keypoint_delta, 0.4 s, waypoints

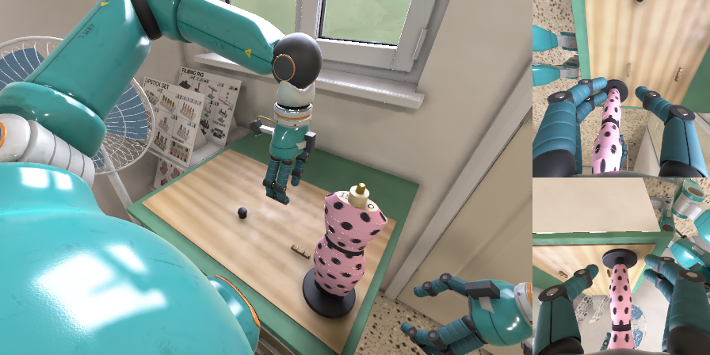R 261 442 176, -46 83 31, -56 0 -83, 64, tips 0 -41 145, 12 40 147, -12 40 147. L 42 319 364, 0 100 0, 58 0 82, 39, tips 0 29 145, 12 -28 147, -12 -28 147. Base. Camera 564, -1 63 78, 100 1 0

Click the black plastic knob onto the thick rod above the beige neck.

R500500500497499497502499504m500500500 L427615587502500504497500496t500500500i500500500m500500500 B500500500
